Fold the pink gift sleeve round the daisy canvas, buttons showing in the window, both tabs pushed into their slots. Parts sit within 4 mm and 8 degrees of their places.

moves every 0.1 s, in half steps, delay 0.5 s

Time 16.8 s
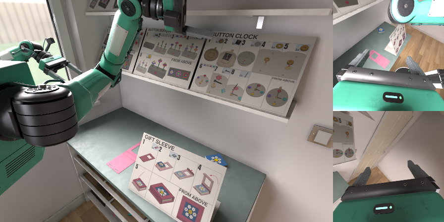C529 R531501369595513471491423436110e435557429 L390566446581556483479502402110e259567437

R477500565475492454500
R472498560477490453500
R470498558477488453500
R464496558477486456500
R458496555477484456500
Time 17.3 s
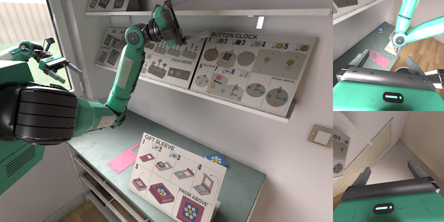C529 R526501390590467471458419459110e438599416 L390566445581556483479502402110e259567437

R454498553477482456500
R450500552477482456500
R444500549475480457500
R440504547475480457500
R436506546475480457500
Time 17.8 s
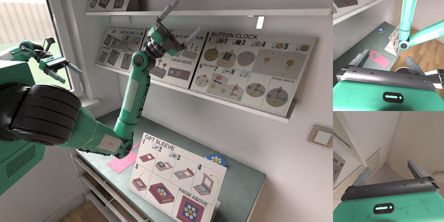C529 R517502408570429492431435469110e447624395 L390566445581556483479502402110e259567437

R434512544474480459500
R433516543474482459500
R430522540474482459500
R429528539472484457500
R429534536469486457500
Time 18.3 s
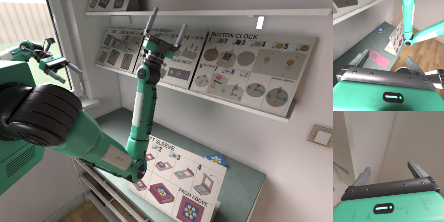C529 R503504423536409521415458467110e464635372 L390566445581556483479502402110e259567437

R429542536469486457500
R432552533471488459500
R436558532469490457500
R443566530469492457500
R447574529469496457500
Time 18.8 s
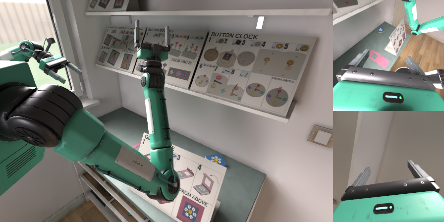C529 R485511435497413548410481460110e495627346 L390566445581556483479502402110e259567437

R453582526468498459500
R459586523469500457500
R469592522468502456500
R477596520468502456500
R484596515472504457500
